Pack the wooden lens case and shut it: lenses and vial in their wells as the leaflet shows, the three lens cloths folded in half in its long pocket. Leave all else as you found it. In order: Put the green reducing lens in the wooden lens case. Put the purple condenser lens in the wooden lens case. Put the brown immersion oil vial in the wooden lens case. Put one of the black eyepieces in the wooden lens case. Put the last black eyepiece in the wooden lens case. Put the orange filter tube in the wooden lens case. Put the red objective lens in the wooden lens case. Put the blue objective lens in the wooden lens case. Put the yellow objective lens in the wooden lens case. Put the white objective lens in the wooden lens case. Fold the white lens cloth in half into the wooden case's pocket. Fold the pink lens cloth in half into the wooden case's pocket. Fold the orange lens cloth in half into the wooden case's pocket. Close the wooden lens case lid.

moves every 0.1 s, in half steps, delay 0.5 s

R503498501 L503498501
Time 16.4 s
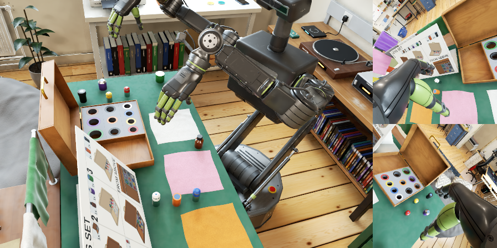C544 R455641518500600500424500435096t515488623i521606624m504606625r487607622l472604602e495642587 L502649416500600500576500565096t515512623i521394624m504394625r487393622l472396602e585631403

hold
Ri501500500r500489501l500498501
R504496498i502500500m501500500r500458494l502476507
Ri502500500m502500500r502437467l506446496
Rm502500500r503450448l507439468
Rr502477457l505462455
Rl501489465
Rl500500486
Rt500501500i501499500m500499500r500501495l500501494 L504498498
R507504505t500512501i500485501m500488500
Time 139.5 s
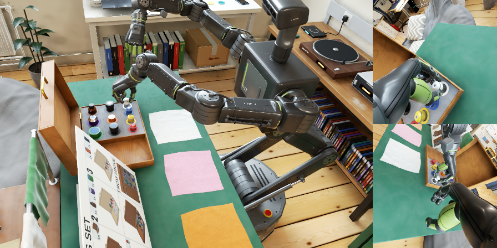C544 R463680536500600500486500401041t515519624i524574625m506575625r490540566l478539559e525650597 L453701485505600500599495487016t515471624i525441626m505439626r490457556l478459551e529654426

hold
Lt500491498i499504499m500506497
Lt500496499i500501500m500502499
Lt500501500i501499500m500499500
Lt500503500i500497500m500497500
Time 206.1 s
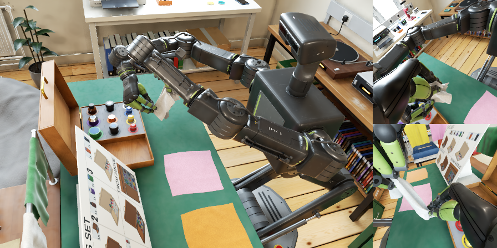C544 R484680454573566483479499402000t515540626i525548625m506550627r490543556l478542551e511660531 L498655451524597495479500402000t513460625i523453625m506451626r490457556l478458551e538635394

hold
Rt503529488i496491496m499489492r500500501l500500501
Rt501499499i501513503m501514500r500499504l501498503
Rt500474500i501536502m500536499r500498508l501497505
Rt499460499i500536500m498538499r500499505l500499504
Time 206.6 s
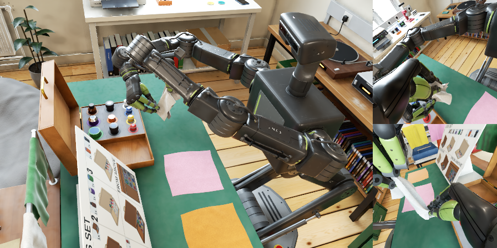C544 R485680454574565483478500403000t515540626i525548625m506550627r490543556l478542551e512660532 L499655451525597495478500403000t513460625i523453625m506451626r490457556l478458551e538635395

Ri498526498m498526498l500499503
Ri497514497m499511498r500500502
Rl500500502
Rr500500502l501500502
Ri500501500r500500502
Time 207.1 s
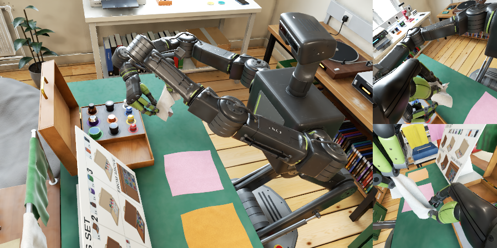C544 R485680454574565483478500403045t515520626i526578628m508581627r490541562l479539556e512660532 L499655451525597495478500403000t513460625i523453625m506451626r490457556l478458551e538635395

Rl501500502
Rr500499501l500500501
hold
hold
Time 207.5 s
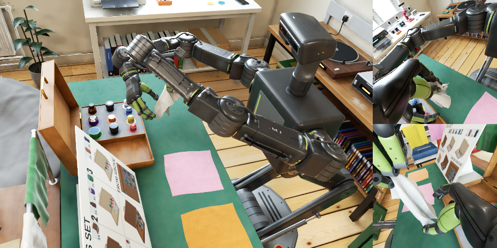C544 R485680454574565483478500403076t515502625i523592625m506592625r490541564l478539558e512660532 L499655451525597495478500403000t513460625i523453625m506451626r490457556l478458551e538635395

hold
hold
hold
hold
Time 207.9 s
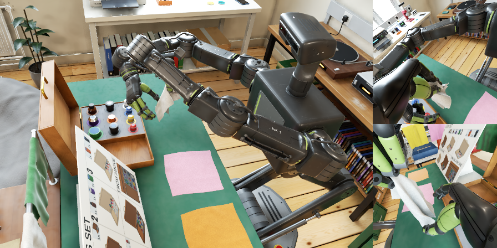C544 R485680454574565483478500403076t515501625i523592625m506592625r490540566l479539560e512660532 L499655451525597495478500403000t513460625i523453625m506451626r490457556l478458551e538635395

hold
hold
hold
hold
hold
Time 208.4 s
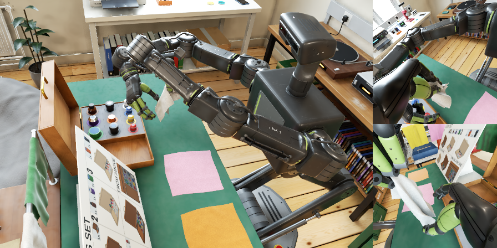C544 R485680454574565483478500403076t515501625i523592625m506592625r490540566l479539560e512660532 L499655451525597495478500403000t513460625i523453625m506451626r490457556l478458551e538635395

hold
hold
hold
R508498498
R514500497
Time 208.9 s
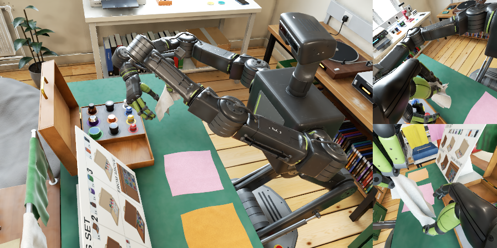C544 R485680454574565483478500403076t515501625i523592625m506592625r490540566l479539560e512660532 L499655451525597495478500403000t513460625i523453625m506451626r490457556l478458551e538635395

R519500497499500498500
R523500496
R519500497
R512498498
R508498498
hold
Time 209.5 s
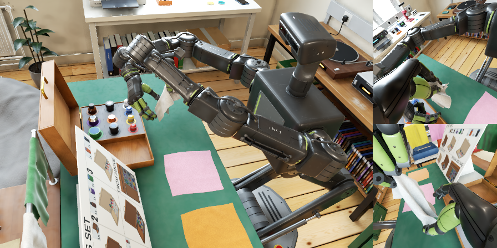C544 R487681454574564483478500403076t515501625i523592625m506592625r490540566l479539560e512660533 L499655451525597495478500403000t513460625i523453625m506451626r490457556l478458551e538635395

hold
hold
Rt500504500i500495500m500495500
hold
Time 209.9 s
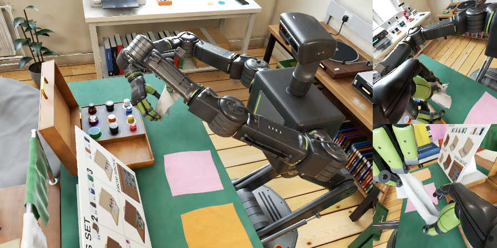C544 R490681454575564483478500403076t515501625i523592625m506592625r490540566l479539560e514661535 L499655451525597495478500403000t513460625i523453625m506451626r490457556l478458551e538635395

Rt500504500i500495500m500495500
Rt500504500i500495500m500495500
Rt500504500i500495500m500495500
Rt500504500i500495500m500495500
Rt500504500i500495500m500495500
Rt500504500i500495500m500495500
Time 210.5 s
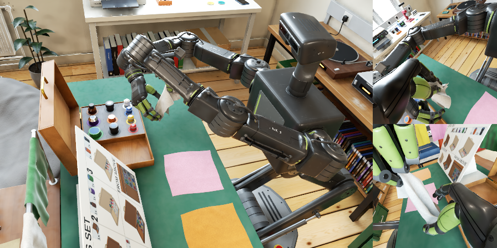C544 R490681454575564483478500403068t515505625i523588625m506588625r490540566l479539560e514661535 L499655451525597495478500403000t513460625i523453625m506451626r490457556l478458551e538635395

Rt500504500i500495500m500495500
Rt500504500i500495500m500495500
Rt500504500i500495500m500495500
Rt500504500i500495500m500495500
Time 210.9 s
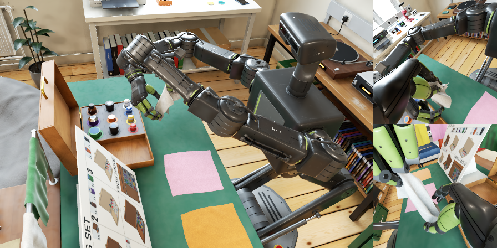C544 R490681454575564483478500403058t515509625i523582625m506582625r490540566l479539560e514661535 L499655451525597495478500403000t513460625i523453625m506451626r490457556l478458551e538635395

Rt500505500i500495500m500495500
Rt500505500i500495500m500496500
Rt500505500i500495500m500496500
Rt500505500i500495500m500496500
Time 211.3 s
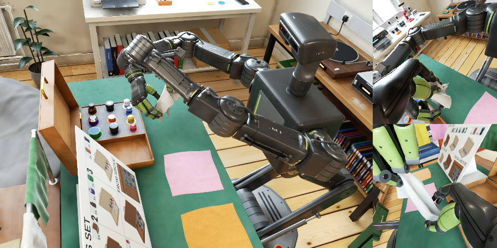C544 R490681454575564483478500403047t515514625i523575625m506576625r490540566l479539560e514661535 L499655451525597495478500403000t513460625i523453625m506451626r490457556l478458551e538635395

Rt500505500i500495500m500496500
Rt500505500i500495500m500496500
Rt500505500i500495500m500496500
Rt500505500i500495500m500496500
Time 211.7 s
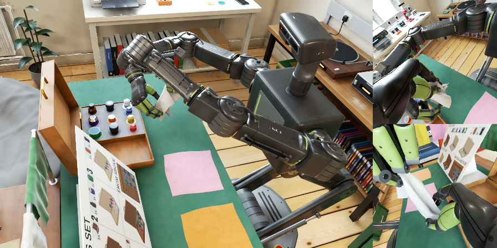C544 R490681454575564483478500403035t515519625i523569625m506570625r490540566l479539560e514661535 L499655451525597495478500403000t513460625i523453625m506451626r490457556l478458551e538635395

Rt500506500i500495500m500495500
Rt500506500i500495500m500495500
Rt500506500i500495500m500495500
Rt500506500i500494500m500495500
